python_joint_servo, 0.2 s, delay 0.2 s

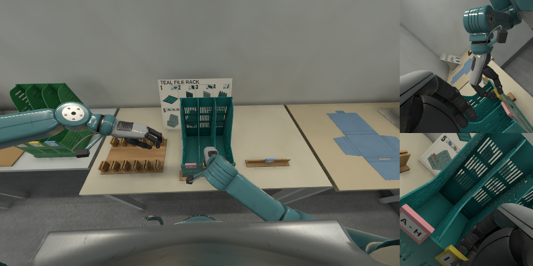R joints 12 13 -53 123 -17 -94 51, 355 -48 145, 3 0 -100, 100 -1 3, 6, tips 15 37 124, 21 57 126, 4 57 126. L joints 86 67 -102 116 130 -35 -70, 378 157 270, 5 -31 -95, -5 95 -31, 18, tips 15 -31 124, 21 -63 125, 4 -63 125. Torso joints 382. Base. Camera 119 -3 680, 60 -2 -80, -4 -100 0
right.servo_j([0.211, 0.218, -0.918, 2.139, -0.303, -1.640, 0.888])
right.gripper.move(0.006)
right.move_thumb(0.015, 0.037, 0.124)
right.move_index(0.021, 0.057, 0.126)
right.move_middle(0.004, 0.057, 0.126)
left.servo_j([1.503, 1.168, -1.784, 2.025, 2.273, -0.618, -1.214])
left.gripper.move(0.018)
left.move_thumb(0.015, -0.031, 0.124)
left.move_index(0.021, -0.063, 0.125)
left.move_middle(0.004, -0.063, 0.125)
torso.move(0.382)
base.move(0.000, 0.000, 0.000)

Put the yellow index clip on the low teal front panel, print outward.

right.gripper.move(0.019)
right.move_thumb(0.015, 0.028, 0.124)
right.move_index(0.021, 0.065, 0.126)
right.move_middle(0.004, 0.066, 0.126)
